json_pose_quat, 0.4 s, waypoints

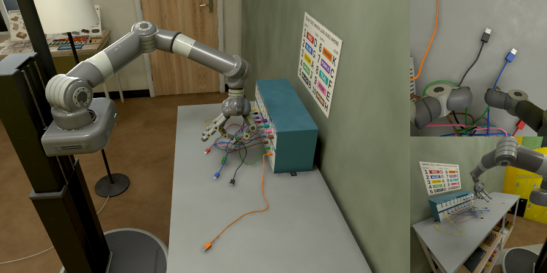R 634 57 156, -4 -26 -97, -100 7 3, 13, tips 0 -19 157, 30 125 157, 0 17 160, -30 125 157. Base. Camera 510 -1015 893, 0 83 -55, 100 -4 -5
{"arm": {"position": [0.634, 0.057, 0.156], "rotation": [0.104, 0.678, -0.723, 0.079], "gripper": 0.013, "thumb": [0.000, -0.019, 0.157], "index": [0.030, 0.125, 0.157], "middle": [0.000, 0.017, 0.160], "ring": [-0.030, 0.125, 0.157]}, "base": [0.000, 0.000, 0.000]}

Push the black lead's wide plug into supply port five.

{"arm": {"position": [0.629, 0.004, 0.030], "rotation": [0.114, 0.525, -0.841, 0.061], "gripper": 0.014, "thumb": [0.000, -0.020, 0.158], "ring": [-0.030, 0.124, 0.157]}}
